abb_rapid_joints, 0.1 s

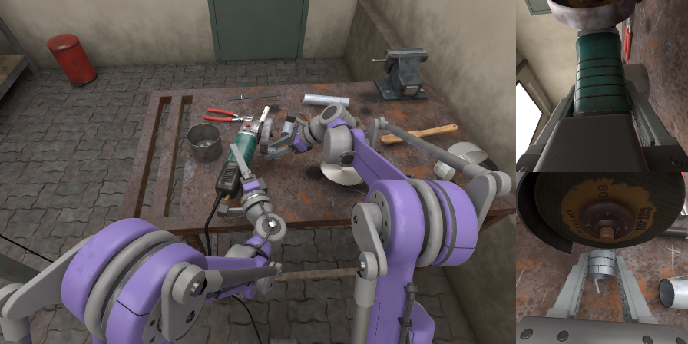R joints 6 31 114 46 75 95, 583 -82 22, 23 66 -71, 94 -35 -2, 35. L joints -34 24 150 -100 52 8, 506 25 98, 95 30 -1, -1 1 -100, 60. Torso joints 279. Camera 32 -5 665, 59 -4 -80, -7 -100 0
T_ROB_R: MoveAbsJ [6.4,31.4,113.9,46.0,75.2,94.7], vmax, fine, tool0;
T_ROB_R: g_MoveTo 35.1;
T_ROB_L: MoveAbsJ [-33.9,24.3,150.1,-99.5,51.7,8.0], vmax, fine, tool0;
T_ROB_L: g_MoveTo 60.3;
Set_torso [279.5];

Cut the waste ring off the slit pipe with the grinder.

T_ROB_R: MoveAbsJ [6.2,31.8,114.4,45.3,75.2,95.0], vmax, fine, tool0;
T_ROB_R: g_MoveTo 25.4;
T_ROB_L: MoveAbsJ [-33.9,24.1,149.9,-100.0,51.8,8.7], vmax, fine, tool0;
T_ROB_L: g_MoveTo 50.3;
